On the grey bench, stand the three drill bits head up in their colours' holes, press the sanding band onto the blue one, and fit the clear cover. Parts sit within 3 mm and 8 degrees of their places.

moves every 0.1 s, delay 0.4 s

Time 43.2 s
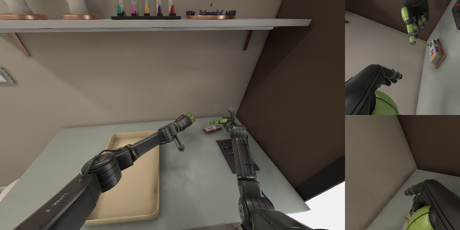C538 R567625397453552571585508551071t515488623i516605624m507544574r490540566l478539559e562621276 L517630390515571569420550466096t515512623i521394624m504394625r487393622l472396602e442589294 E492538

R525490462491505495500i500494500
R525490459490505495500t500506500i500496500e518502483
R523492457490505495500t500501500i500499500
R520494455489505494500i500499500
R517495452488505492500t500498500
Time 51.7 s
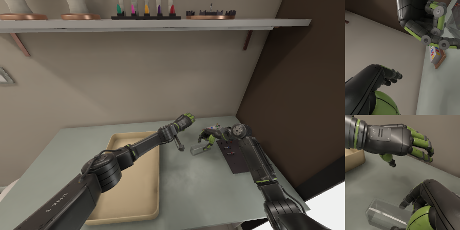C538 R535636358456588484464499593021t515520624i516568625m507545563r490543556l478541551e580617272 L517630390515571569420550466096t515512623i521394624m504394625r487393622l472396602e442589294 E492538

Rt500499500i500501500
Rt500497500i500503500
Rt500495500i500505500
Rt500486500i500516500m500499505r500498504l500500503
Rt500490500i500514500m500500506r500499504l500499503
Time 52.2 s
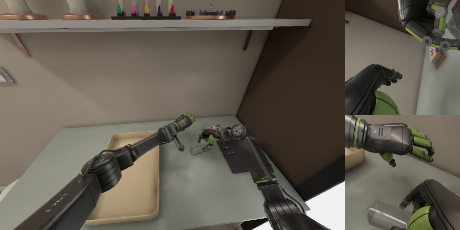C538 R535636358456588484464499593022t515520624i515569625m507545563r490543556l478541551e580617272 L517630390515571569420550466096t515512623i521394624m504394625r487393622l472396602e442589294 E492538

Rt500494500m499500506r500498507l501498506
Ri500502500m499500506l501499504
Rr500500504l500500503
Rm500499504r500500502l500500502
Rt500501500r500500502
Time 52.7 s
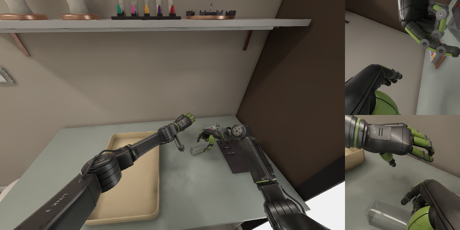C538 R535636358456588484464499593040t515508625i515583626m507544567r490541559l478541553e580617272 L517630390515571569420550466096t515512623i521394624m504394625r487393622l472396602e442589294 E492538

hold
Rr500500502l501500501
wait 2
R502496499
R506491499500501500500t500504500i500496500
R513485501500502500500t500511500i500490500
R519481501500503500500i500489500
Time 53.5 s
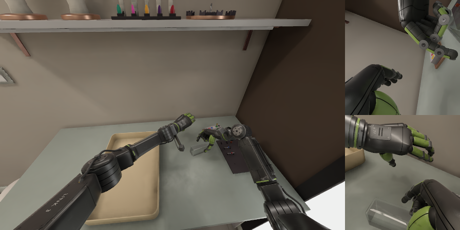C538 R535636358456588484464499593041t515508625i515585626m506544574r490541566l479540559e580617272 L517630390515571569420550466096t515512623i521394624m504394625r487393622l472396602e442589294 E492538

R528479502500504501500t500510500i500488500
R536480502500505501500t500509500i500487500
R542484502500505501500t500509500i500491500
R545489501500505501500t500510500i500493500
R546495501499506501500t500503499i500494499m500500499r500500499
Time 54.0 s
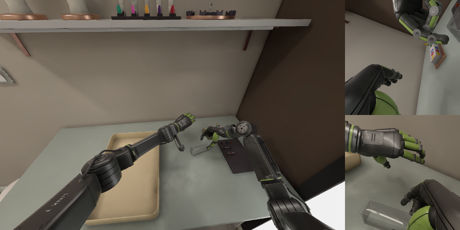C538 R541631358455588485467499594028t515517625i515577626m506544574r490541566l479540559e583615272 L517630390515571569420550466096t515512623i521394624m504394625r487393622l472396602e442589294 E492538

R545500500499506500500t500502499i500494499m500500498r500500498l500500499
R541508500500506500500t500501499i500498499m500500501r500499500l500499500
R536514499500506500500t500503500i500498500m500500499r500500499l500500499
R526517498500505501500i500499500m500500499r500500499
R517517498500504501500m500500497r500501498l501500498
